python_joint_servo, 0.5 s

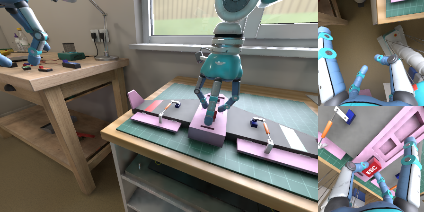R joints 97 40 -99 92 -79 66 1, 477 -121 73, 0 1 -100, -40 -92 -1, 21, tips 0 -17 123, 88 0 115, 0 17 123, -88 0 115. L joints 116 72 -108 119 -68 71 -16, 398 253 196, 0 0 -100, 24 -97 0, 26, tips 0 20 123, 96 0 108, 0 -19 123, -93 0 111. Torso joints 411. Base. Head 2 28. Camera 169 4 231, 88 4 -46, 4 -100 0
right.servo_j([1.689, 0.700, -1.727, 1.609, -1.383, 1.158, 0.020])
right.gripper.move(0.021)
right.move_thumb(0.000, -0.017, 0.123)
right.move_index(0.088, 0.000, 0.115)
right.move_middle(0.000, 0.017, 0.123)
right.move_ring(-0.088, 0.000, 0.115)
left.servo_j([2.025, 1.260, -1.877, 2.076, -1.194, 1.232, -0.278])
left.gripper.move(0.026)
left.move_thumb(0.000, 0.020, 0.123)
left.move_index(0.096, 0.000, 0.108)
left.move_middle(0.000, -0.019, 0.123)
left.move_ring(-0.093, 0.000, 0.111)
torso.move(0.411)
base.move(0.000, 0.000, 0.000)
head.move(0.043, 0.481)

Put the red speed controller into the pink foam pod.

right.servo_j([1.678, 0.679, -1.731, 1.585, -1.383, 1.162, 0.014])
right.gripper.move(0.006)
right.move_thumb(0.000, -0.014, 0.122)
right.move_middle(0.000, 0.013, 0.121)
left.move_middle(0.000, -0.020, 0.123)
left.move_ring(-0.096, 0.000, 0.108)
head.move(0.041, 0.481)
